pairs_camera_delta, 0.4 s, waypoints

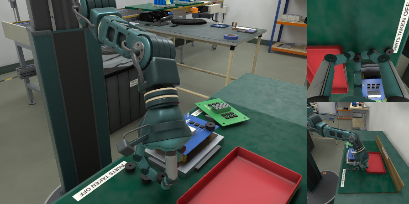R 19 149 514, 0 89 46, -26 -45 85, 19, tips 0 -19 151, 15 9 151, -15 9 151. Base. Camera 428, 0 -89 -46

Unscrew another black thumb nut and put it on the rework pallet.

position x=+1 y=+20 z=+11 rotation rx=-0.7 ry=+4.1 rz=+2.2 grip=-15 thumb thumb_x=+0 thumb_y=+10 thumb_z=-5 index index_x=-13 index_y=-9 index_z=-7 middle middle_x=+12 middle_y=-7 middle_z=-7 | base forward=+0 left=+0 turn_left=+0.0
